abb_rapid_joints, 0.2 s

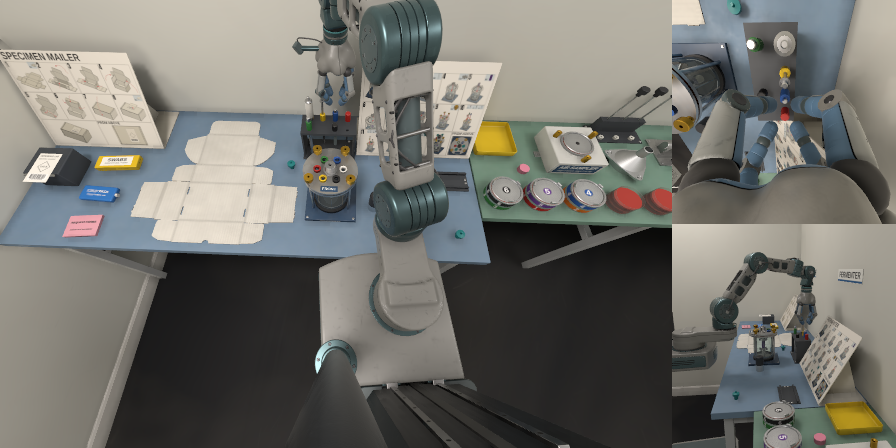R joints 0 -15 31 75 0 75 67, 657 119 222, -1 0 -100, 62 -78 -1, 32, tips 0 -26 158, 26 0 158, 0 26 158, -26 0 157. Torso joints 588. Base. Camera -1 160 757, 40 -2 -92, -6 -100 0
MoveAbsJ [-0.1,-15.3,30.6,75.3,-0.2,74.8,66.9], vmax, fine, tool0;
g_MoveTo 32.2;
Set_thumb [0.0,-25.6,157.5];
Set_index [26.0,0.0,157.7];
Set_middle [0.0,25.6,157.8];
Set_ring [-25.8,0.0,157.2];
Set_torso [588.5];
Set_base [0.0,0.0,0.0];

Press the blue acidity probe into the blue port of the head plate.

MoveAbsJ [0.1,-15.6,30.6,76.9,0.2,72.8,66.7], vmax, fine, tool0;
Set_thumb [0.0,-25.8,157.6];
Set_index [25.8,0.0,157.7];
Set_middle [0.0,25.5,157.8];
Set_ring [-25.9,0.0,157.2];
